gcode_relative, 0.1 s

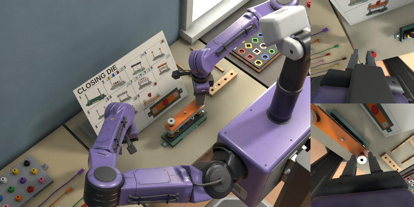R 400 -80 132, 0 0 -100, 81 -59 0, 36. L 429 263 132, 0 0 -100, -50 -87 0, 26. Base. Camera -234 704 1496, 43 -39 -81, -69 -72 -2

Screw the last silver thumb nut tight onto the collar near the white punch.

G4 P0
